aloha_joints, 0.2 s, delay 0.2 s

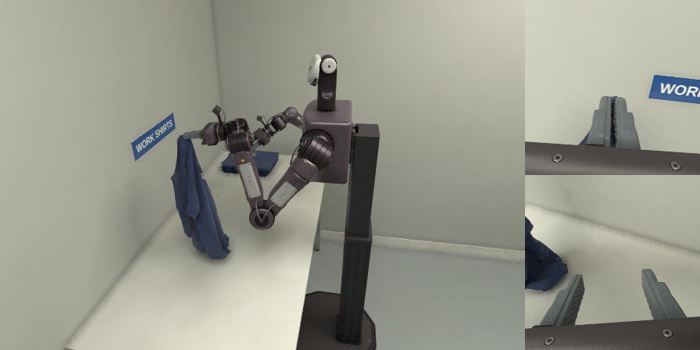R joints -17 36 35 132 -71 -16 62, 464 -279 1154, 74 42 -53, 49 -87 0, 60. L joints 34 11 3 134 -64 -82 71, 556 197 1409, 99 4 -14, 4 -100 0, 3. Torso joints 874. Base. Camera -23 1384 1909, 21 -86 -47, -97 -22 -4
[0.599, 0.199, 0.046, 2.342, -1.120, -1.430, 1.243, 0.03, -0.297, 0.623, 0.605, 2.296, -1.232, -0.276, 1.079, 0.54, 0.874, 0.000, 0.000, 0.000]

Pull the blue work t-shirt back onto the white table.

[0.451, 0.147, 0.279, 2.370, -1.214, -1.325, 1.168, 0.00, -0.423, 0.825, 0.675, 2.218, -1.223, -0.183, 1.129, 0.54, 0.875, 0.000, 0.000, 0.000]
